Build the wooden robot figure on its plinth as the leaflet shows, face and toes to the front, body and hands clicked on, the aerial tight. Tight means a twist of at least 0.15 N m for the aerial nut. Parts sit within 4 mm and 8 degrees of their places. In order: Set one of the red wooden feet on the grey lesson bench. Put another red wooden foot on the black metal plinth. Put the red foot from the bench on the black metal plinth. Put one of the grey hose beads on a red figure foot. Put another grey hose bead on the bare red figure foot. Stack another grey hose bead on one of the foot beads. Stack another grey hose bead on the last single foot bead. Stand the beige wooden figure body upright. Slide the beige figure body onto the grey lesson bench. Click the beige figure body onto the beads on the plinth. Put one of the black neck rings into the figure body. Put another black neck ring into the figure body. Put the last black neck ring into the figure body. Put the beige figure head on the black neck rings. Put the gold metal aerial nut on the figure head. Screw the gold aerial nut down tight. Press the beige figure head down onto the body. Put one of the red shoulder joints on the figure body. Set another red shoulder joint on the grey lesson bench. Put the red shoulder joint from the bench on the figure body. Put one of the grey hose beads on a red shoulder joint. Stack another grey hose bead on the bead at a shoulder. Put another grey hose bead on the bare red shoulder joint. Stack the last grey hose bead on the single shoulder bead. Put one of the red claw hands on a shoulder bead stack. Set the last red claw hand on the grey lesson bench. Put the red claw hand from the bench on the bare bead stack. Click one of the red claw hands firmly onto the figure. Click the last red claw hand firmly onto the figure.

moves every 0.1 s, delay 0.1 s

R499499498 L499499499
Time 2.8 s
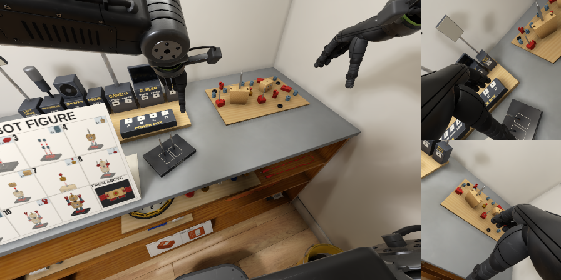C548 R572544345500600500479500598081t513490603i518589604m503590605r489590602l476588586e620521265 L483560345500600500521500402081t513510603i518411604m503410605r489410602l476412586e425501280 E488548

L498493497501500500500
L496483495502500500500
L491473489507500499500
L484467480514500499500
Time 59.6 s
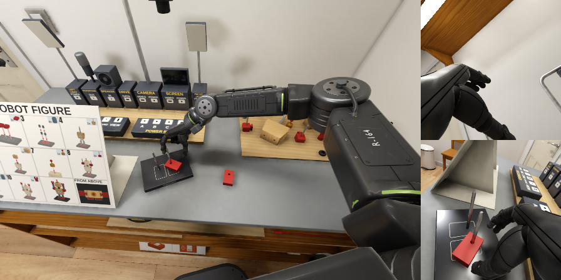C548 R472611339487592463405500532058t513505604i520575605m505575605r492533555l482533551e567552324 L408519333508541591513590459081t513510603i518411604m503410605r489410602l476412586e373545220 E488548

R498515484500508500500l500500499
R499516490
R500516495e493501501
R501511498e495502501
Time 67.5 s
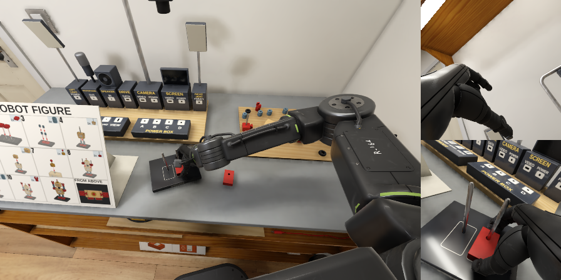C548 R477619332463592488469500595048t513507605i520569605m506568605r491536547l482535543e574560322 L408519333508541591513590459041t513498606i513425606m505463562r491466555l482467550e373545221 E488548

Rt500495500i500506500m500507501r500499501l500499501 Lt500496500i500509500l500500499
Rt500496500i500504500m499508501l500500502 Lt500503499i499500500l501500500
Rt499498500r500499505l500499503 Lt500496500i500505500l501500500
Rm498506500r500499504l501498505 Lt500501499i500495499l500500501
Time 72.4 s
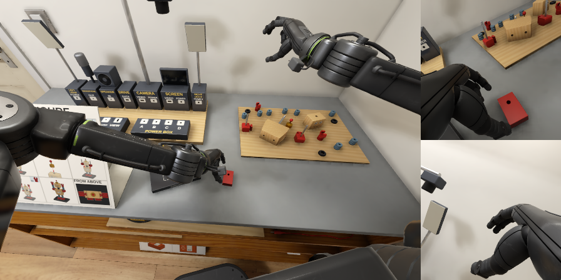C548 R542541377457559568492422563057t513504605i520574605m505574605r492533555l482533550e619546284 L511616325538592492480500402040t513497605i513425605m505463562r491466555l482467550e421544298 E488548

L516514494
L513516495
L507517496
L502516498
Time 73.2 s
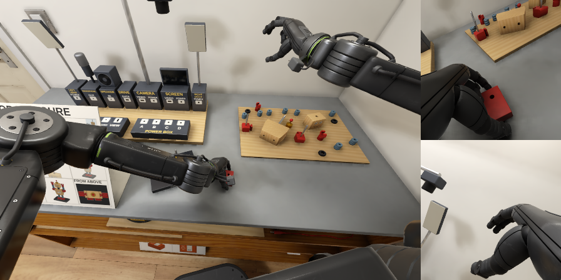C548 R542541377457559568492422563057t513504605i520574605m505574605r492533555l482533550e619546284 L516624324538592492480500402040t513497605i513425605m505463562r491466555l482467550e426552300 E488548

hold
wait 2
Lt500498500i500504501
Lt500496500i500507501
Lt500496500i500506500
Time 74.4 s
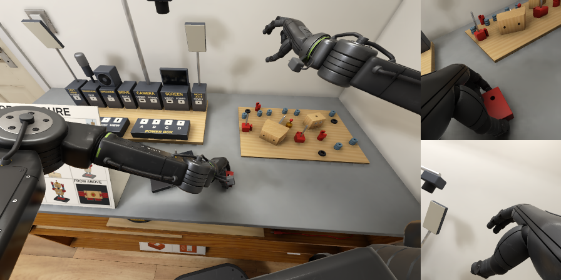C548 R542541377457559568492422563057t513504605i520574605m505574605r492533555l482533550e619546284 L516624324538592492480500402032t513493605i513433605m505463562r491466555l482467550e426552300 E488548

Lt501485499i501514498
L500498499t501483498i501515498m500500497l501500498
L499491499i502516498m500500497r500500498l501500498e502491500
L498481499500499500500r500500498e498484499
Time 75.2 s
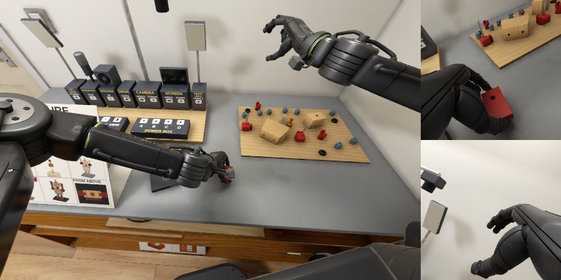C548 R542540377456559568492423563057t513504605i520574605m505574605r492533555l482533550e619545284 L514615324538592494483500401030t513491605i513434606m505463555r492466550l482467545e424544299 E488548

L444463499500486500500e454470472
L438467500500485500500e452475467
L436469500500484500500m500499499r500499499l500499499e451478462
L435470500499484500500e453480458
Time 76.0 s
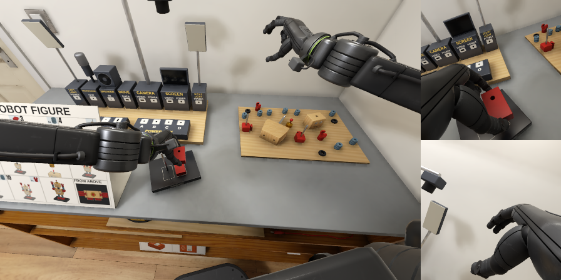C548 R542541377456559568492422563057t513504605i520574605m505574605r492533555l482533550e619545284 L477592325539592506516500401030t513491605i513434605m505462553r492465548l482466543e395528277 E488548

L453501500500489501500e477507470
L470513499500492500500
L486515499
hold
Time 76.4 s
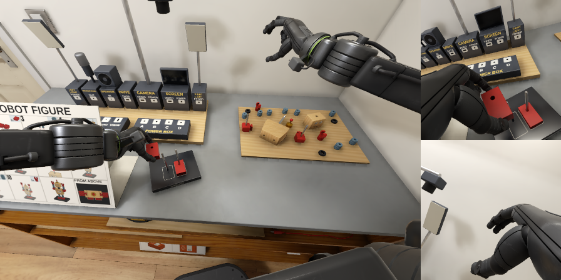C548 R542541377456559568492422563057t513504605i520574605m505574605r492533555l482533550e620545284 L460591326538592512529500404030t513491605i513434605m505462553r491464547l482465543e386529265 E488548

L498503499500499501500
hold
hold
hold
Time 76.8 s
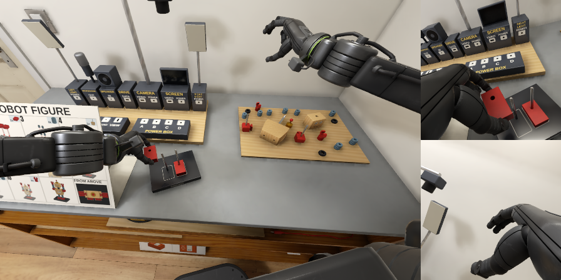C548 R542541377457559568492422563057t513504605i520574605m505574605r492533555l482533550e620545284 L459593326537592512531500405030t513491605i513434605m505462553r491464547l482465543e385531265 E488548

L507499502
L515500505501500499500
L519501506
L518504506
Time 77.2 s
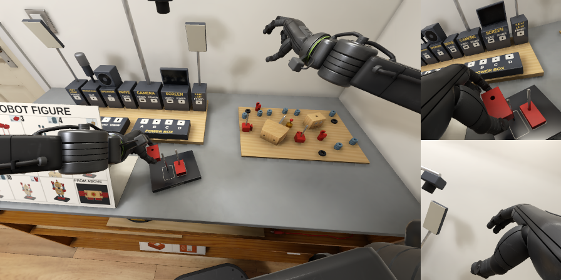C548 R542541377457559568492422563057t513504605i520574605m505574605r492533555l482533550e620545284 L462593327537592513531500405030t513491605i513434605m505462553r491464547l482465543e387531267 E488548

L512506503
L506508501
L501508499
L500509499501500500500e502504504
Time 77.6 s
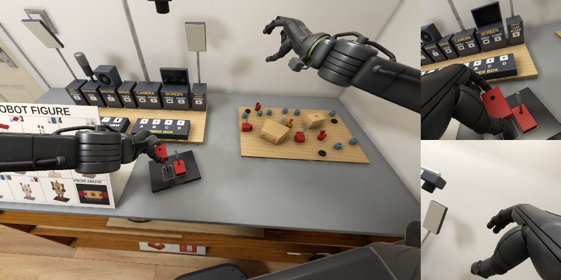C548 R542541377457559568492422563057t513504605i520574605m505574605r492533555l482533550e619545284 L466596328538592513531501405030t513491605i513434605m505462553r491464547l482465543e390532272 E488548

L500509499
L500510499
L499512499
L499516498
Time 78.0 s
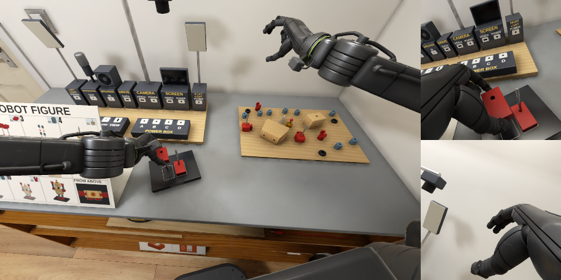C548 R542540377457559568492422563057t513504605i520574605m505574605r492533555l482533550e619545284 L466599328538592513531501405030t513491605i513434605m505462553r491464547l482465543e390533273 E488548

L499525498
L500533499e502523509
L500540499e502525510
L499541499e505527510
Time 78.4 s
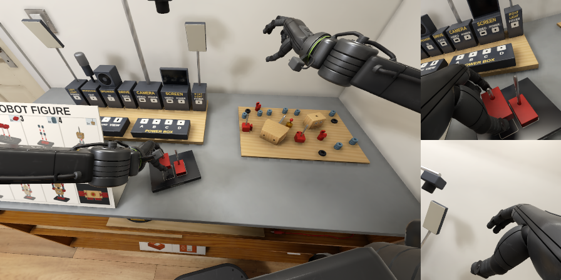C548 R542540377457559568492422563057t513504605i520574605m505574605r492533555l482533550e620545284 L466607328538592513531501405030t513491605i513434605m505462553r491464547l482465543e390538275 E488548

L499535498e504522508
L499527498e502518505
L500515499
L500507499
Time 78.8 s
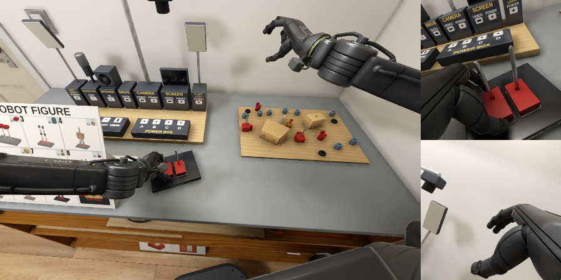C548 R542541377457559568492422563057t513504605i520574605m505574605r492533555l482533550e620545284 L466619328538592513531501405030t513491605i513434605m505462553r491464547l482465543e392546278 E488548

hold
hold
hold
Rt500498500i499503500m500495499
Rt500494500i497507500m499482492
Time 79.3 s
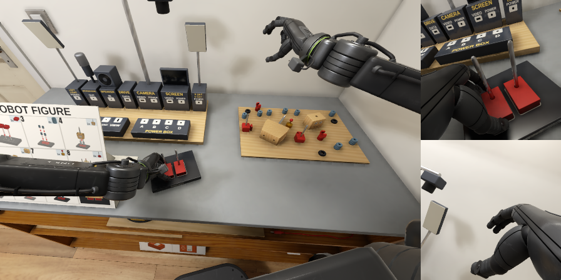C548 R542541377457559568492422563057t513504605i520574605m505574605r492533555l482533550e620545284 L466620328538592513531501405030t513491605i513434605m505462553r491464547l482465543e392548278 E488548

Rt500489499i495512499m499466474
Rt500488498i494512498m500471465
Rt500491498m501483468
Rt500495499
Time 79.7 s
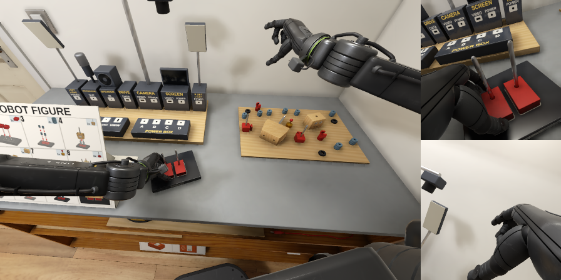C548 R542541377457559568492422563058t513493604i514588604m504539574r492533555l482533550e620545284 L466620328538592513531501405030t513491605i513434605m505462553r491464547l482465543e392548278 E488548

hold
hold
Rm500500499
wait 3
Rt500511502i500489502 Lt501492499i501508499
Rt500516502i500484502 Lt500501500i500501500
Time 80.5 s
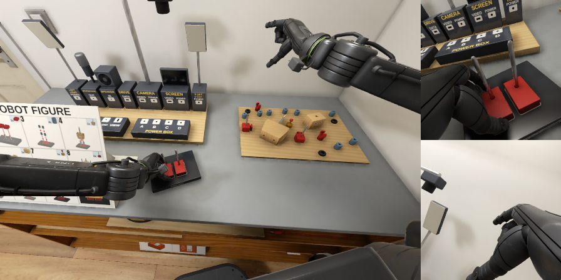C548 R542541377457559568492422563061t513490603i513589604m505537563r492533555l482533550e620545284 L466620328538592513531501405030t513491605i513434605m505462553r491464547l482465543e392548278 E488548

Rt500515501i500485501 Li500499500
Rt500511500i500489500 Lt500501500i500499500
Rt500510500i500490500 Lt500502500i500498500
Rt500504500i500495500 Lt500503500i500497500
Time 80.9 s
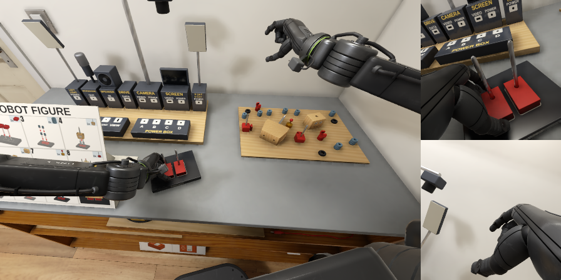C548 R542541377457559568492422563035t513506605i513571606m505537563r492533555l482533550e620545284 L466620328538592513531501405033t513492604i513432605m505462553r491464547l482465543e392548278 E488548

Rt500507499i500496499m500500499 Lt499505500i500496500
Rt500500499i500498500m500500499 Lt499505500i500498500
Rt500503500i500495500m500500501 Lt499505500i500499500
Rt500504500i500496500m500500501 Lt498504500
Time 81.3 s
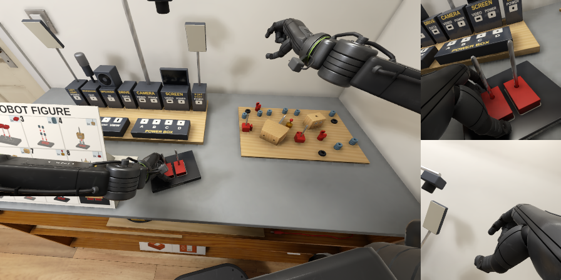C548 R542541377457559568492422563025t513513604i513564605m505537562r492533555l482533550e619545284 L466620328538592513531501405038t514496605i513428605m505462553r491464547l482465543e392548278 E488548

hold
Rt500506499i500494499m500500499
Rt500501500i499500500m500500499
Rt500504500i500496500 Lt498500500
Rt500499501i500502501m500500501
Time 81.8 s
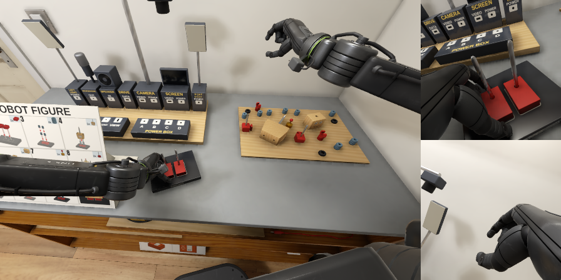C548 R542541377457559568492422563015t513520604i513559605m505537562r492533555l482533550e619545284 L466620328538592513531501405041t513498605i513428605m505462553r491464547l482465543e392548278 E488548

Ri500502500
Lt498499499
Rt500499500
hold
Lt499498500
R505503500499502500500 L499496499
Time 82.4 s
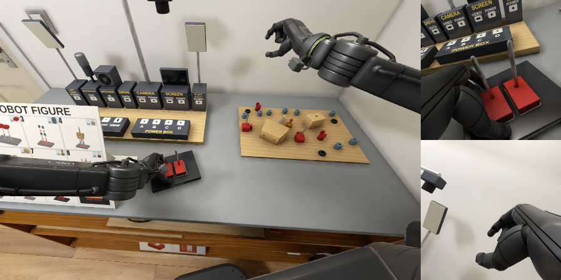C548 R542541377457559568492422563019t513518605i513561605m505537563r492533555l482533550e619545284 L466620328538592513531501405040t513498604i513428605m505462553r491464547l482465543e392548278 E488548

R514509502496505500500 L499488499
R527519504493509501500 L500476499t500498501i500499500m500500501r500501501l500500501
R541527507490513502500 L500464499m500501504r500500503l500501503
R551534508487517503500 L498452497t501498500m500500505r500501505l500501502e496467488
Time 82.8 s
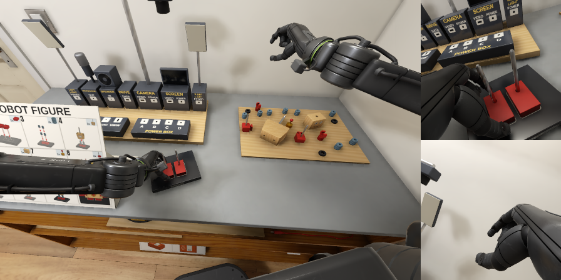C548 R547545378460562567497426567019t513518605i513561605m505537563r492533555l482533550e620545283 L466615328538592514531501405039t512496605i513428605m505462553r491464548l482465544e391546277 E488548

R556538510486519504500 L494443493m500500505r500501503l501501504e492461480
R557540510486520505500 L488438488m500500505r501502503l500500503e488459470
R557539511486520506500 L482437483m500501504r501501503e483464460
R557539510487520507500 L477438480e480470452
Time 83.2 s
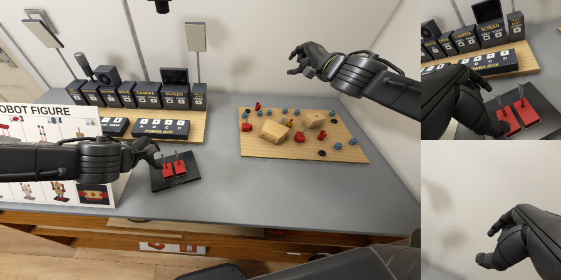C548 R566558381471571564515437576019t513518605i513561605m505537563r492533555l482533550e623548277 L463597326538592514531502405037t513494604i513427605m505463560r492466553l482466548e388534271 E488548

R557538510487520508500 L474439479r500500502l501501502e480477447
R557539510488520509500 L471439479m500500501e481484444
R557539511489520510500 L470440479e482491444
R557538511490520511500 L468442480501500500500e485498447
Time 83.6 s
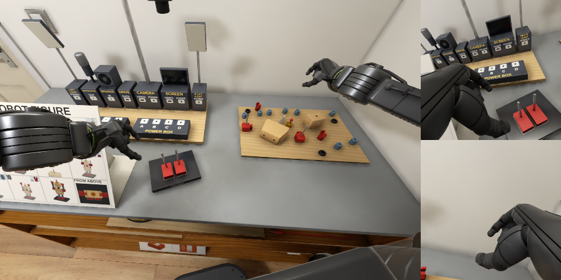C548 R585571385477577559538451578019t513518605i513561605m505537563r492533555l482533550e624550275 L455577320538592514531502405036t513494604i513427605m505463562r492466555l482467550e382526255 E488548

R556538510491521511500 L466444482504500502500
R556538510491521511500 L464449484509499504500
R556538510492521512500 L462453487515498507500
R555537510493521512500 L460461491519497508500
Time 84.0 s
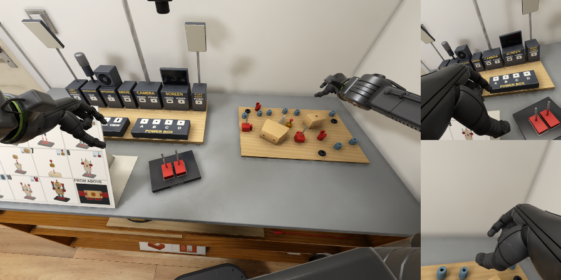C548 R604584389480581556561466571019t513518605i513561605m505537563r492533555l482533550e624551276 L444559315535591520532508406036t513494604i513427605m505463562r492466555l482467550e376527238 E488548

R555537510494521513500 L456467495521497509500
R554537510495521513500 L452474500521497510500
R554537510496521513500 L449479503521497510500
R553536509497521513500 L448483505521496510500
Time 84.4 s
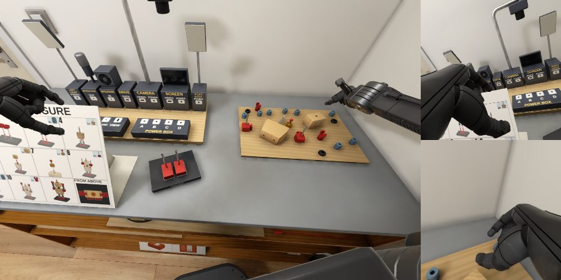C548 R623597392480581554580482557019t513517605i513561605m505537563r492533555l482533550e622552280 L429548314526587542532533411036t513494604i513427605m505463562r492466555l482467550e373537225 E488548

R553535509498520513500 L447484505521496510500
R547531508499518512500e483506527 L447484505521496510500
R538525507500515509500 L447485505521496511500e505536476
R526516504501511506500 L448487503521496510500e506535476
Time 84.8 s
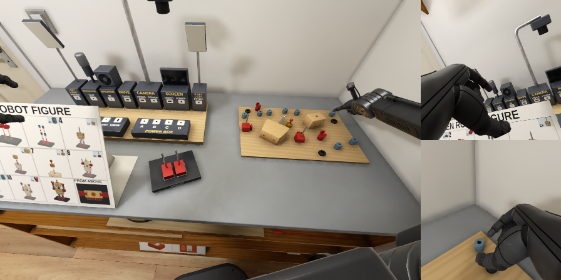C548 R640609395480580556592496538019t513517605i513561605m505537563r492533555l482533550e618554288 L411542317514577562530557423036t513494604i513427605m505463562r492466555l482467550e373550215 E488548

R513508502 L449491498521496510500e509538476
R505502501 L456497491517496508500
L467504484512497506500
L480506483
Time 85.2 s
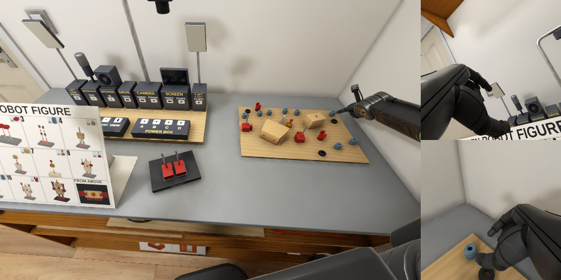C548 R645612396481579559595500532019t513517605i513561605m505537563r492533555l482533550e615556292 L395539318504562578526575439036t513494604i513427605m505463562r492466555l482467550e375562207 E488548

L490505488
hold
hold
hold
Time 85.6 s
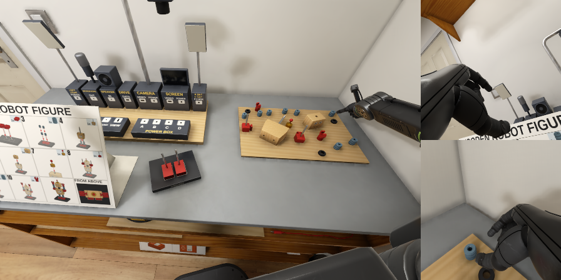C548 R645612396481579559595500531019t513517605i513561605m505537563r492533555l482533550e614556293 L392541314502560580525577442036t513494604i513427605m505463562r492466555l482467550e378568201 E488548

hold
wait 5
R496504507
R493510515
R491515519 L500500499
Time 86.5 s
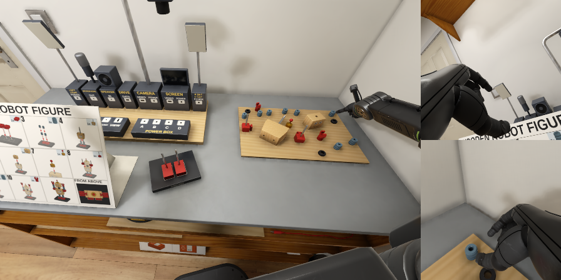C548 R644613398481579559595500532019t513517605i513561605m505537563r492533555l482533550e614556294 L392541314502560580525577442036t513494604i513427605m505463562r492466555l482467550e378568202 E488548

R492517516
R495518509
R498517503
R500511500500501500500
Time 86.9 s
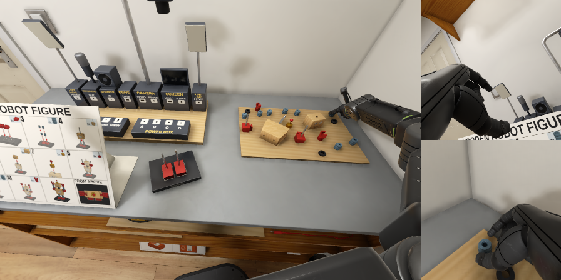C548 R642619402481579559595500532019t513517605i513561605m505537563r492533555l482533550e608560300 L392541314502560580525577442036t513494604i513427605m505463562r492466555l482467550e378568201 E488548

hold
R500501499
hold
hold
hold
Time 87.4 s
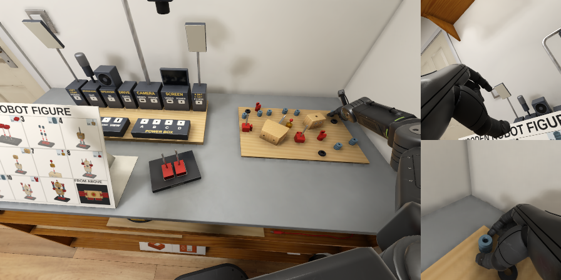C548 R642621403481579559595500531019t513517605i513561605m505537563r492533555l482533550e606562302 L392541314502560580525577442036t513494604i513427605m505463562r492466555l482467550e378568201 E488548

Rt500506500i500496500
hold
Rt500506500i500496500
Rt500505500i500496500
Rt500504500i500496500
